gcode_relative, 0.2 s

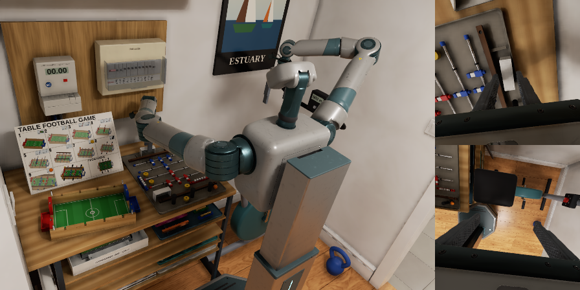R 461 -387 1250, 0 0 -100, 0 -100 0, 128. L 796 147 899, 0 -1 -100, 100 -10 0, 42. Base. Camera -569 806 1903, 65 -54 -53, -57 -81 14

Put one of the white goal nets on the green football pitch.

T2 G91 G1 X1.1 Y0.3 Z-12.3 A0.2 B0.1 C0.2 S42.0
